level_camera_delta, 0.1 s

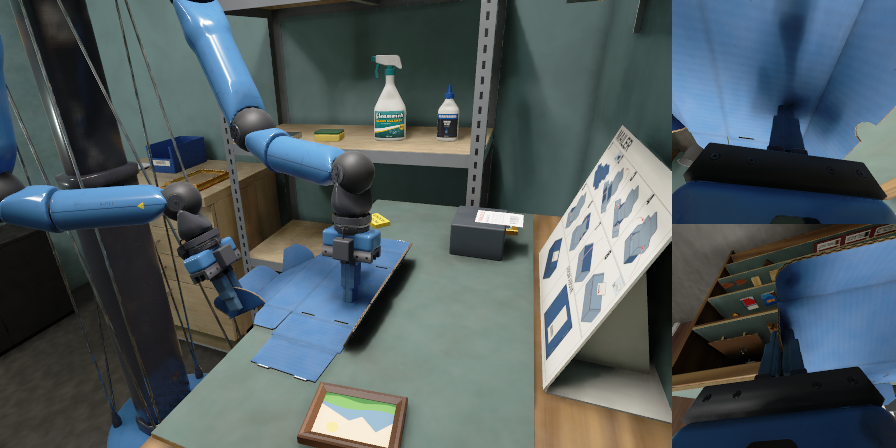R -219 447 681, 39 90 -19, 44 1 90, 6. L 5 414 643, -6 99 -16, 90 -1 -44, 0. Base. Camera 1320, -2 39 92, 100 5 0

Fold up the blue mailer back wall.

R510517494487500474494 L499511501500500501501
